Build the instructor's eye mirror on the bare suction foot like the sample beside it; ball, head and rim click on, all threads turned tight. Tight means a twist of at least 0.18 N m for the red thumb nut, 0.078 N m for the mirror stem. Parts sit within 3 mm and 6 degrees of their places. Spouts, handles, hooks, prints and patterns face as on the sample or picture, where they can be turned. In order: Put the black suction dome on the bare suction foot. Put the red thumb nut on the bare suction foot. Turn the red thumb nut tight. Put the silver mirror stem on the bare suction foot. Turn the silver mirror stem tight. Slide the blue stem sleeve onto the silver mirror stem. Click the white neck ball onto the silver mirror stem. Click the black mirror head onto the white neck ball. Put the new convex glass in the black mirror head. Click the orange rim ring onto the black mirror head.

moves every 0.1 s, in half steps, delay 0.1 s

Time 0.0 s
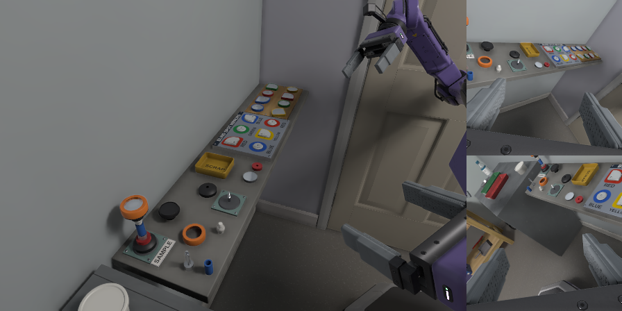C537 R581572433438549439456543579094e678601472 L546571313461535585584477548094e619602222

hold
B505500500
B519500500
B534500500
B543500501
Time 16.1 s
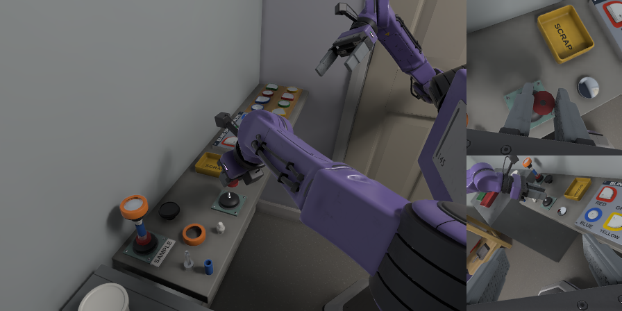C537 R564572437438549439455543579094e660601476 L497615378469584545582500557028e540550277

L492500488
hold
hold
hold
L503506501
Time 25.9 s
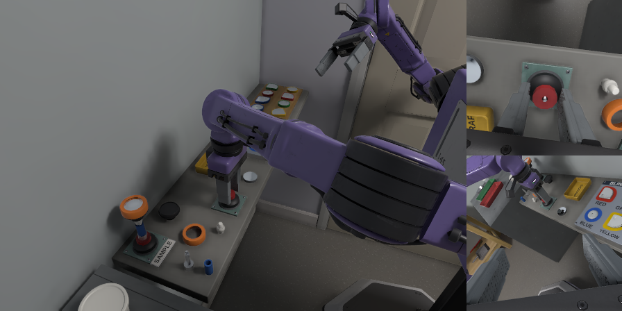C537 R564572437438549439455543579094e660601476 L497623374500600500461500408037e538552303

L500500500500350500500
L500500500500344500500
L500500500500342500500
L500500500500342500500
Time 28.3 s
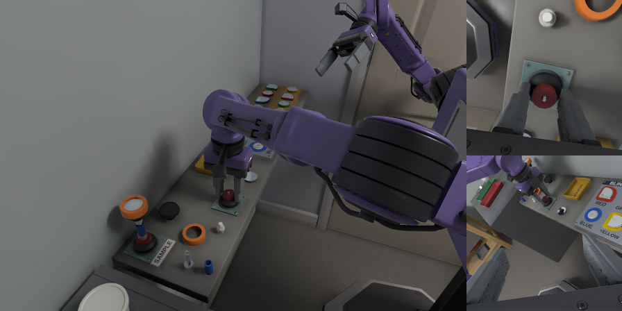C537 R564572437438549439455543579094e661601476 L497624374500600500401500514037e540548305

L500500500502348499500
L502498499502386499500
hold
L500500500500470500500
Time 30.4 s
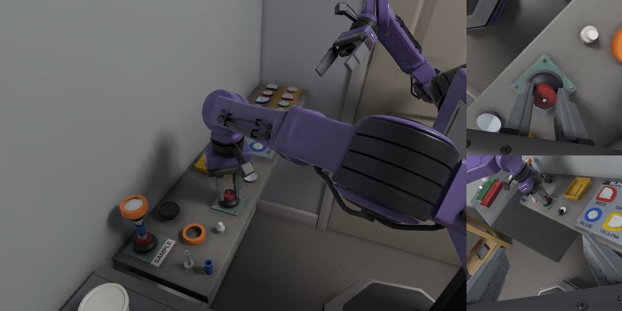C537 R564572437438549439455543579094e661601476 L497624374500600500401500486028e540547305

L501500502500660500500
L501500502500660500500
L501500502500660500500
L501500502500660500500
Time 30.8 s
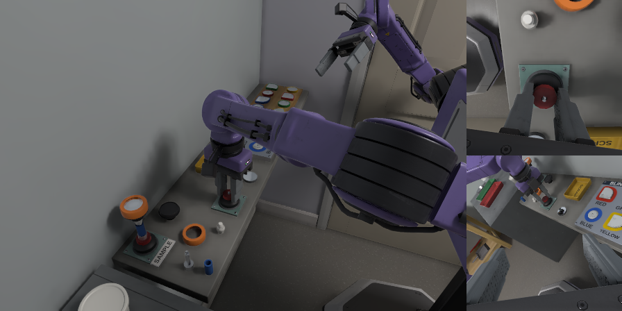C537 R564572437438549439455543579094e660601476 L497624374500600500422500562028e540548305

L501500502500660500500
L501500502500662500500
L501500502500662500500
L501500502500660500500
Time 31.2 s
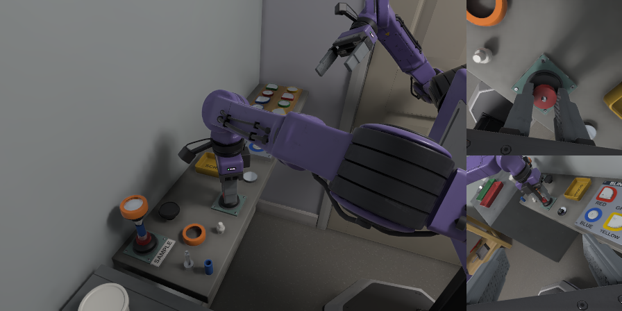C537 R564572437438549439455543579094e660601476 L497624374500600500493500600028e539549304

L501500502500660500500
L501500502500660500500
L501500502500660500500
L501500502500660500500
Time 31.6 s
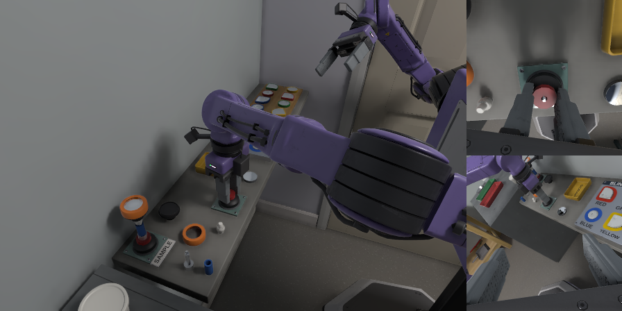C537 R564572437438549439455543579094e660601476 L497624374500600500568500573028e539550304

L501500502500660500500
L501500502500660500500
L501500502500660500500
L501500502500660500500e502498499
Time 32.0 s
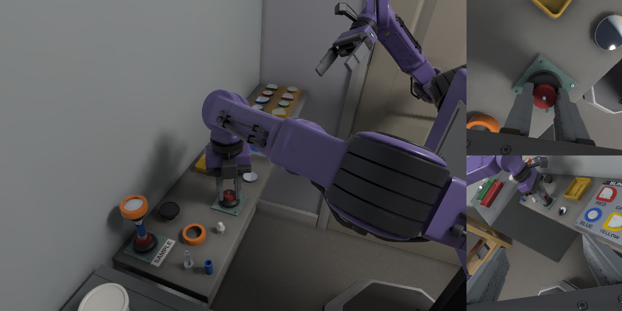C537 R564572437438549439455543579094e660601476 L497624374500600500600500500028e538551303

L501500502500662500500
L501500502500662500500
L502500503500660500500
L502500503502660499500
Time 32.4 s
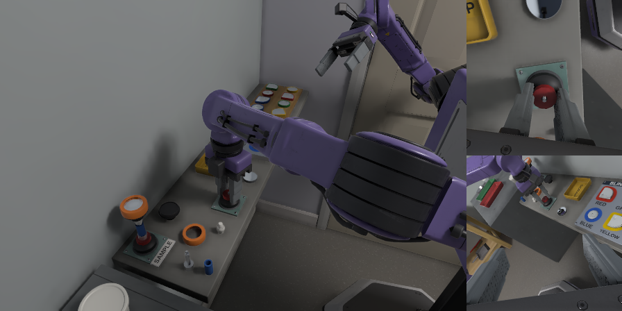C537 R564572437438549439455543579094e660601476 L497624374500600500560500420028e538551303

L501500502500660500500
L501500502500660500500
L501500502500652500510
L501500502500614500508
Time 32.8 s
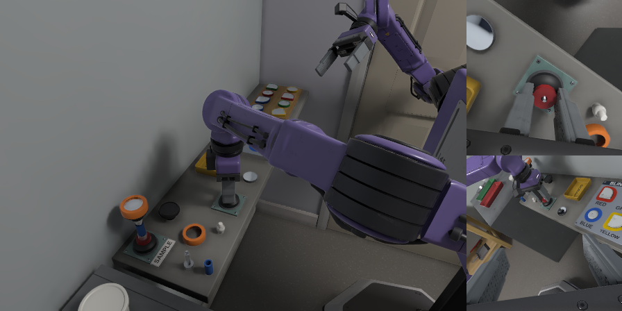C537 R564572437438549439455543579094e660601476 L497624374500600500492500400028e538551303

hold
hold
hold
L500500500500504500500
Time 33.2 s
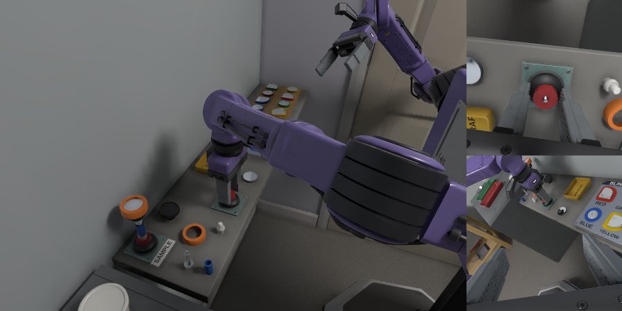C537 R564572437438549439456543579094e661601476 L497624375500600500455500411036e538552303

hold
hold
hold
L502500499500454500500
L502500499500408500500
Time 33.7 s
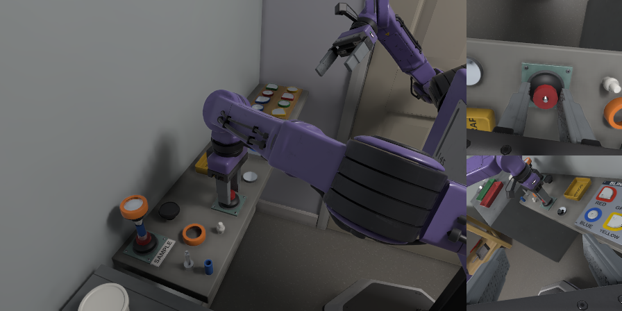C537 R564572437438549439455543579094e660601476 L497624375500600500454500411036e538552303

L502498499500368500500
L500498500502350499500e502494503
L500498500502344499500
L500500500500342500500
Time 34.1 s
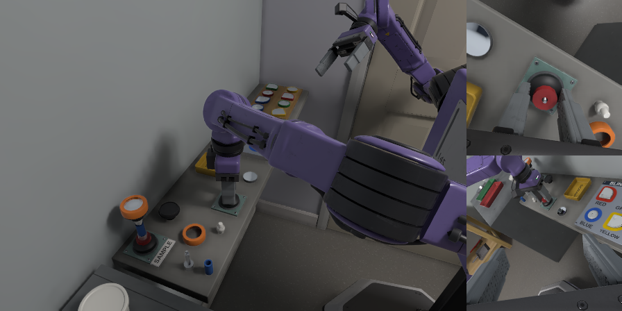C537 R564572437438549439455543579094e660601476 L497624374500600500505500400036e538552303

L500500500500340500500
L500500500500340500500
L500500500500340500500
L500500500500342500500
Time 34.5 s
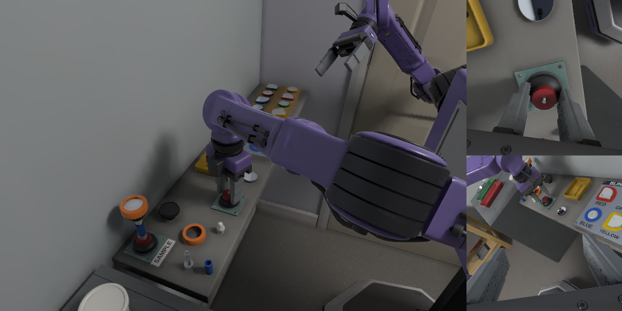C537 R564572437438549439455543579094e660601476 L497624375500600500576500436036e538551303

L500500500500342500500
L500500500500342500500
L500500500500340500500e504492502
L500500500500340500500
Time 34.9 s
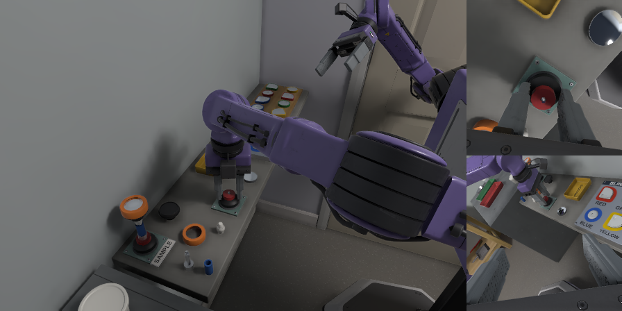C537 R564572437438549439455543579094e660601476 L497624375500600500599500512036e538551304

L500500500500340500500
L500500500500342500500
L499500498500342500500
L499500498500342500500
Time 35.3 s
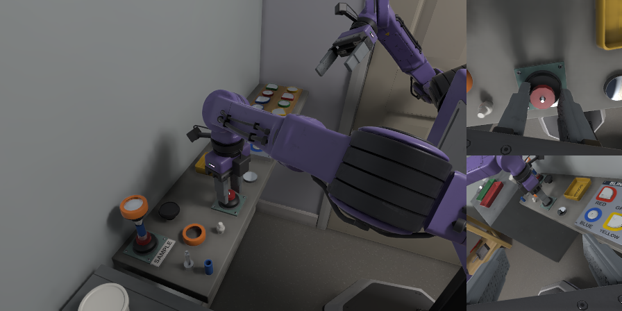C537 R564572437438549439455543579094e660601476 L497624375500600500559500581036e539550304

L500500500500340500500
L502500499500340500500
L502500499500340500500
L502500499500340500500e504488507
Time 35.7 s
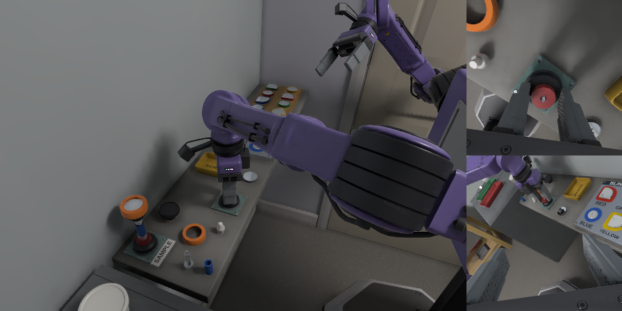C537 R564572437438549439455543579094e660601476 L497624375500600500481500598036e539550304

L500498500500340500500
L500498500500342500500
L500498500500342500500
L500500500500342500500
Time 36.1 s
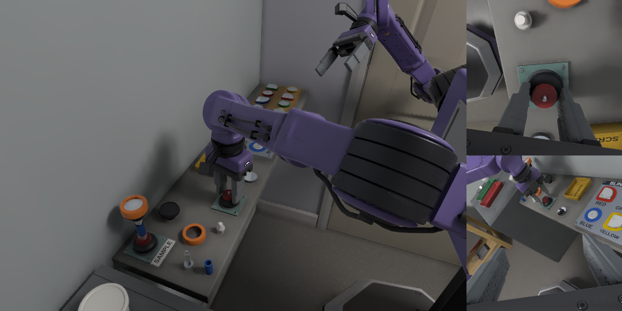C537 R564572437438549439455543579094e660601476 L497624375500600500410500543036e540548305

L500500500500340500500
L500500500500348500500
L500500500500386500500
hold
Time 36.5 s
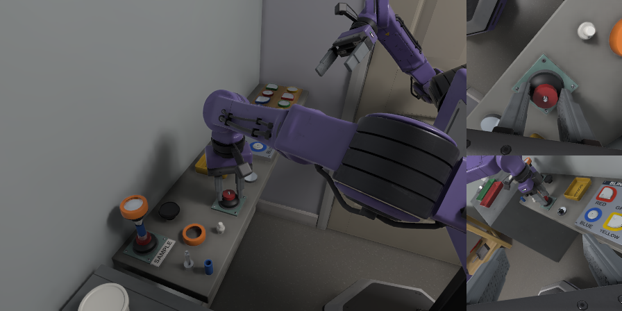C537 R564572437438549439455543579094e660601476 L497624375500600500404500474036e540547305

hold
L499500498500490500487
hold
hold
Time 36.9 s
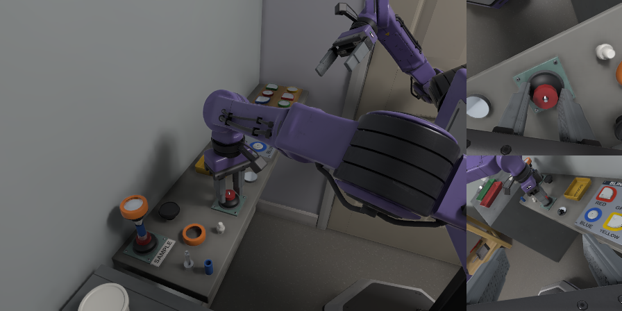C537 R564572437438549439455543579094e660601476 L497624374500600500415499447029e540547306

hold
L503498501502500499493
L503498501502500499504
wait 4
L503500501501546497500
L503500501501590497500
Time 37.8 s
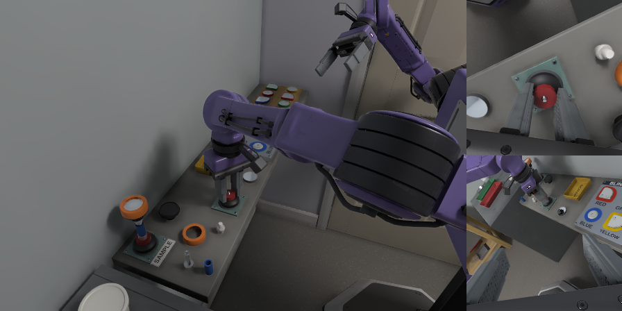C537 R564572437438549439456543579094e660601476 L497624374499600500415499447028e540547306

L503500501501632497500
L503500501499650498500
L503500501499656498500
L501500502499658498500
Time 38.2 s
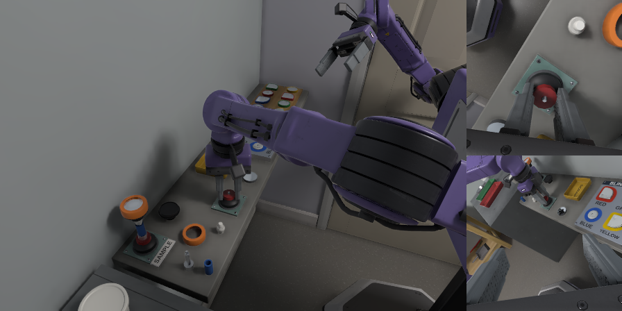C537 R564572437438549439455543579094e660601476 L497624374500600500400500507028e540548305

L501500502500658500500
L501500502500660500500
L501500502500660500500
L501500502500660500500
